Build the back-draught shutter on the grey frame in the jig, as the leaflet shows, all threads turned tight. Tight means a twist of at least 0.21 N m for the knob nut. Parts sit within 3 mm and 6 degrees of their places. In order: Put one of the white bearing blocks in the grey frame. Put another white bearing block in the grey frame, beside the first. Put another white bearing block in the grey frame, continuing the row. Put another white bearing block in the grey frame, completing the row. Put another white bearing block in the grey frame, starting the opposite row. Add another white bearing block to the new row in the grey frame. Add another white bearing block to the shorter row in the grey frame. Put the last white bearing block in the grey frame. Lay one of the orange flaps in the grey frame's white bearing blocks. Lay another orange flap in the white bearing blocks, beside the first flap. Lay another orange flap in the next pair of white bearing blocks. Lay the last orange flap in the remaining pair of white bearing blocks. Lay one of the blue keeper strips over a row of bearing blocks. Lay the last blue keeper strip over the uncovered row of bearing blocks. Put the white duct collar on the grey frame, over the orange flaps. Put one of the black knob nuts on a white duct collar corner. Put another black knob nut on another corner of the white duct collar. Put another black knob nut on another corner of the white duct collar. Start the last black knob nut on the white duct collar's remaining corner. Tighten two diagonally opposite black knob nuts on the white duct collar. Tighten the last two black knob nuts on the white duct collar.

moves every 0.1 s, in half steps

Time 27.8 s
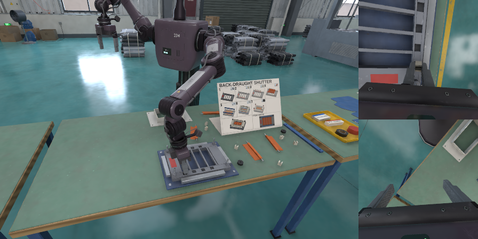C533 R399562522500600500587500451110e404489599 L510651382522597488525482405013e537556444

L496504507
L496502507
L498502506
L499502504
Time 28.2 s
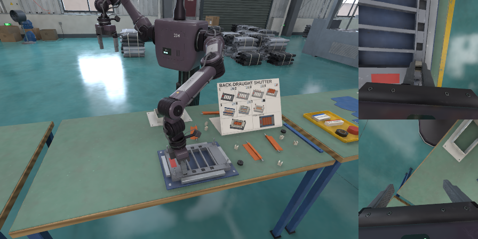C533 R399562522500600500587500451110e404489599 L508652383522597488525482405013e536557445

L502502504502500501500
L503504503506500511500
L506506502513500522500
L507504501516500530500
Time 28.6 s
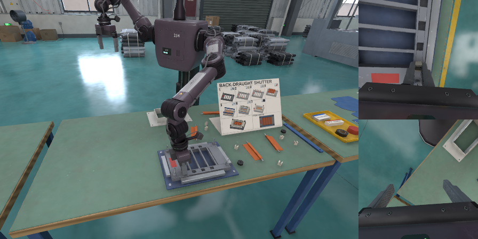C533 R399562522500600500587500451110e404489599 L509653383514599493526489404013e538558445

L507504501515500529500
L507502501508500518500
hold
hold
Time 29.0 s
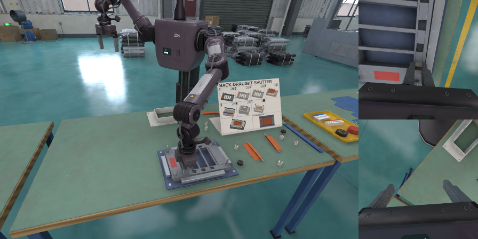C533 R399562522500600500587500451110e404489599 L509654382499600500527500404013e541559445

hold
L503498503500500500516
hold
hold
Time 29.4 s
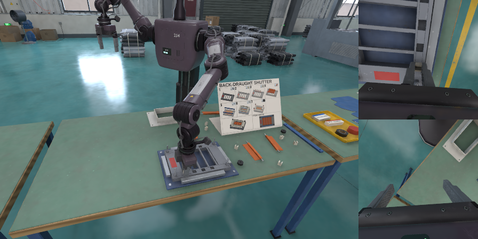C533 R399562523500600500587500451110e404489599 L509654382500600500527501404020e541559445

hold
L500494506
L500482506500498500500
L506470508500496500500
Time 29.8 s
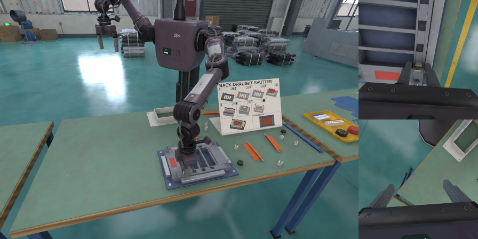C533 R399562522500600500587500451110e404489599 L509653382500600500528500404029e542558444

L527464524500490500500e558472494
L550462540500484500500
L569474552500480500500
L579490558500478500500
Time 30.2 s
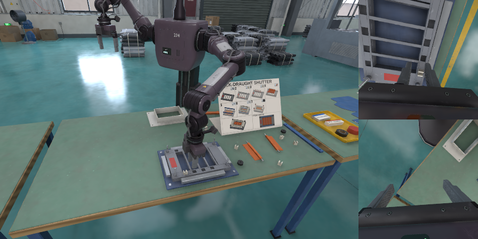C533 R399562523500600500587500451110e404489599 L519646389500600500538500408029e562552445

L582498561500478500500
L580498561500478500500
L578500562503478500500
L581500562503478500500
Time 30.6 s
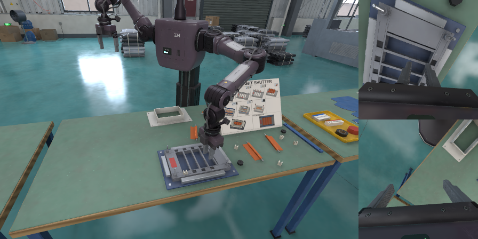C533 R399562522500600500587500451110e404489599 L537646402500600500554500416029e584552454

L582500561500478500500
L582500561500478500500
L581500562500476500500
L580500561500476500500
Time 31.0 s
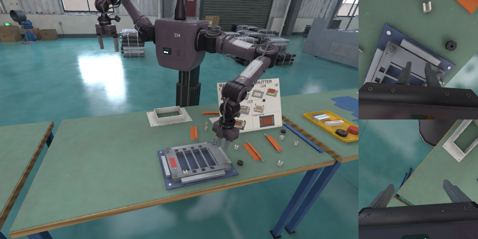C533 R399562522500600500587500451110e404489599 L556646416500600500568500426029e601549467

L580500561500478500500
L580502561500478500500
L575512557500478500500
L566522549502480501500e529488549
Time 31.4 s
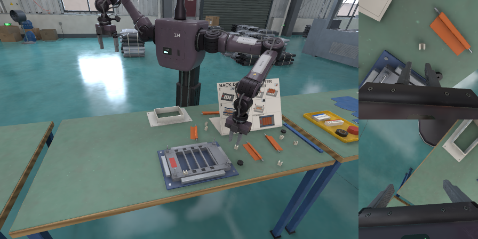C533 R399562522500600500587500451110e404489599 L573647428500600499579499439029e612545482

L542528534502486501500e515498526
L518528516500492500500e505502504
L505516504e500502494
Le500502494
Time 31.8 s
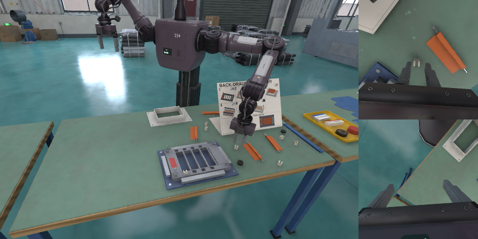C533 R399562522500600500587500451110e404489599 L579653433500600500584500445029e613544485

hold
hold
L500498503500498500500
L500498503
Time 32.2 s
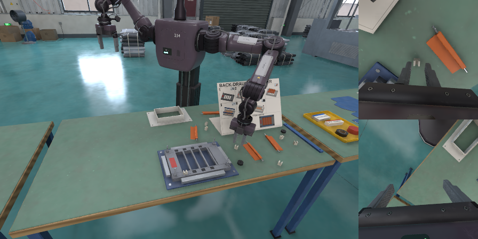C533 R399562522500600500587500451110e404489599 L579653432500600500584500446029e613544485

L497506503
L493516505
L492524503
L496526502
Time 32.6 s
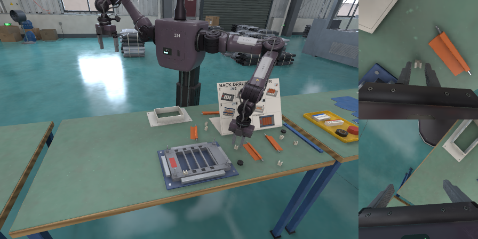C533 R399562522500600500587500451110e404489599 L578656433500600500584500446029e612545484

L500520503
L500508503
L500500503
hold
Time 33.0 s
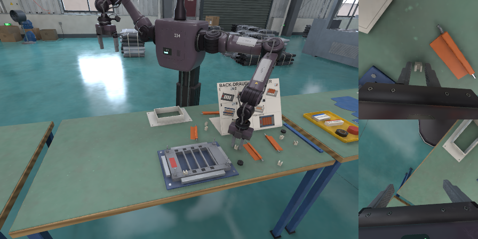C533 R399562522500600500587500451110e404489599 L578659433500600500584500446029e612546482

hold
hold
L499498502
L497498500
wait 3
L500498503500500500471
hold
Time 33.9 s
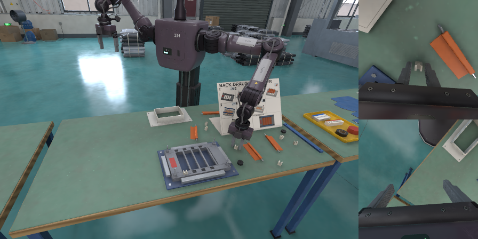C533 R399562522500600500587500451110e404489599 L578659433500600500584500446029e612546482

hold
hold
hold
hold
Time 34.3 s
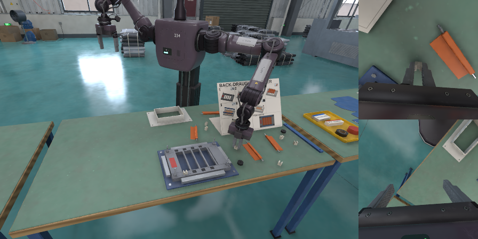C533 R399562522500600500587500451110e404489599 L578659433500600500584500446015e612546482

L499490502498498499500
L496476502498494499500
L482462490500488500500
L462454470500480500500
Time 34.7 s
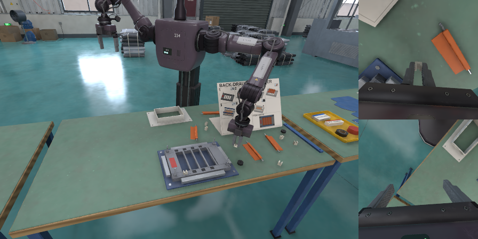C533 R400562523500600500587500451110e404489599 L575654431500600500588500452015e612545483

L443458453500474500500
L431468443500472500500
L423478439502472501500
L420482439503470503500e444512430
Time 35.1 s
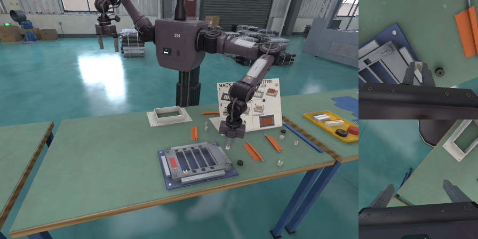C533 R399562522500600500587500451110e404489599 L560648418499600501596501472015e605549472

L422486441505470507500
L422488438505472510500
L421492442508472512500
L419492441508470512500
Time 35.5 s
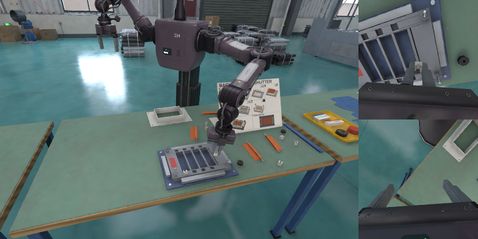C533 R399562522500600500587500451110e404489599 L542646404491599506599509495015e590551458

L420494439509470511500
L420494439511472509500
L423498442509472508500
L431508448509474508500e383512465
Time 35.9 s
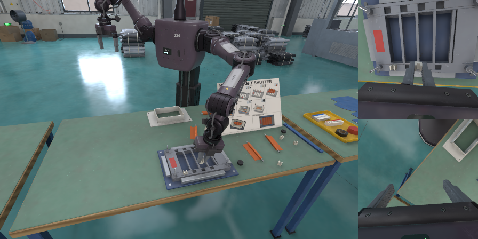C533 R399562522500600500587500451110e404489599 L525646390482598511597516518015e570555448

L447518460508478507500e388510477
L471520475503484505500e423512489
L491518492500490503500
L502510501
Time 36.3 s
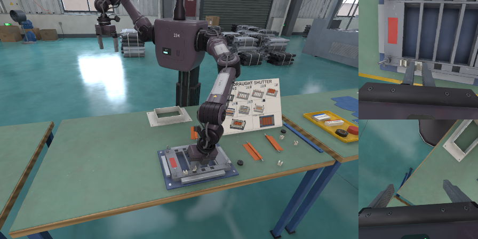C533 R399562522500600500587500451110e404489599 L519650385478597512594518528015e554557445

L505502504500500500500
hold
hold
hold
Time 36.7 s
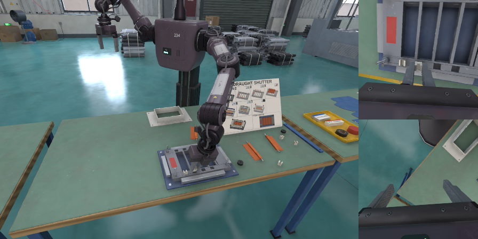C533 R399562522500600500587500451110e404489599 L519650385478597513594518528015e553558445

hold
hold
L502496507
L502498507
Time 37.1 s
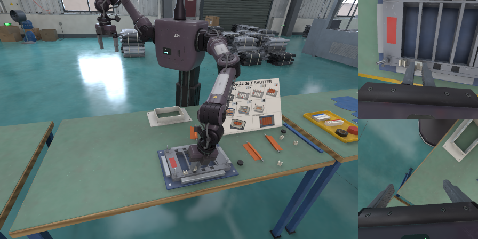C533 R399562522500600500587500451110e404489599 L519650385478597512594518528015e553557445

hold
hold
hold
L500502506
L503506505499498502500
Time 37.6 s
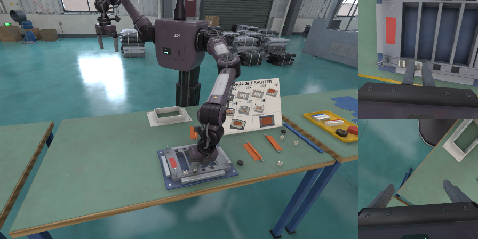C533 R399562522500600500587500451110e404489599 L519651385478597512594518528015e554558445

L505506504
L507502501
L504500501
L504502501
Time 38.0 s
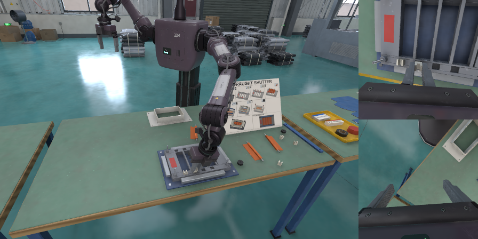C533 R399562522500600500587500451110e404489599 L520652385477597512594519528015e554558445

L505504504
L503504505500500497500
L503506505493500486500
L500506506487500475500
